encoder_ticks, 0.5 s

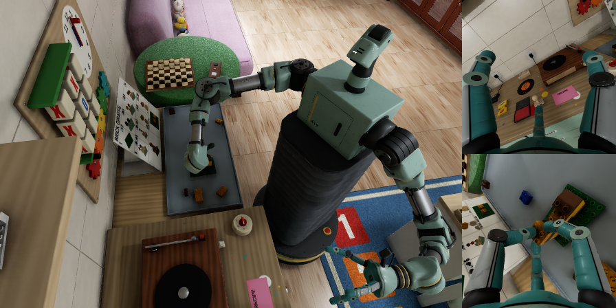R joints 83 31 -113 83 123 -129 33, 488 -351 112, -25 -60 -76, 29 70 -65, 21, tips 0 -14 142, 20 4 144, -20 5 144. L joints -16 45 38 122 -91 55 -141, 448 379 348, 84 -53 -7, -53 -85 3, 142, tips 0 82 147, 71 -41 147, -71 -41 147. Torso joints 369. Base. Camera 802 336 1138, -36 -47 -80, -82 57 3
2995,2406,768,2990,3450,583,2428,21,0,-14,142,20,4,144,-20,5,144,1861,2557,2485,3436,1010,2669,439,142,0,82,147,71,-41,147,-71,-41,147,369,0,0,2048

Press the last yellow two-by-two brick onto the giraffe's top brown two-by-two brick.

2964,2394,782,2954,3420,600,2403,8,0,3,131,-13,-7,122,13,-7,122,1868,2561,2475,3434,1003,2664,448,142,0,82,147,71,-41,147,-71,-41,147,369,0,0,2048
